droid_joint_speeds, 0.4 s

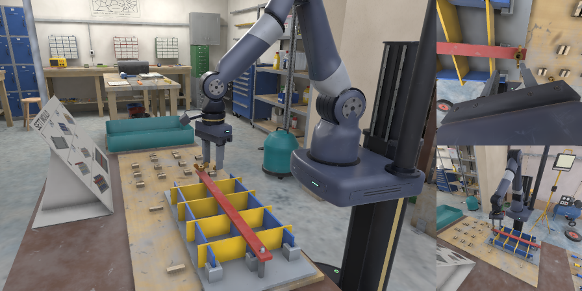R joints 3 33 101 0 46 151, 456 -21 109, 0 0 -100, 43 -90 0, 46. Torso joints 531. Base. Camera 664 752 434, -26 -91 -32, -96 28 1

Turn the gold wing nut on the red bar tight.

[-0.17, 0.10, -0.17, 0.00, 0.07, 0.17, 0.58, 0.000, 0.000, 0.000, 0.000]
